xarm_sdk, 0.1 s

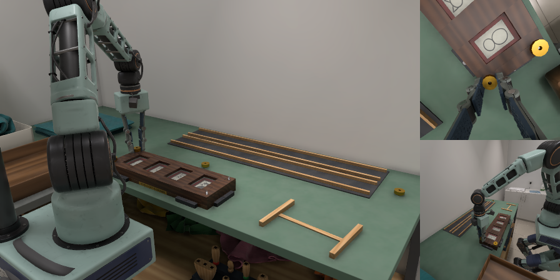R 443 333 60, 0 0 -100, -93 37 0, 25. Base. Camera -336 -601 512, 73 58 -35, 61 -79 -3
arm.set_servo_cartesian([442.8, 332.9, 59.9, -180.0, 0.0, -111.7])
arm.set_gripper_position(155)
base.move(0.0, 0.0, 0.0)

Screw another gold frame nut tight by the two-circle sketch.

arm.set_servo_cartesian([442.3, 331.5, 60.0, -179.6, 0.2, -103.3])
arm.set_gripper_position(95)
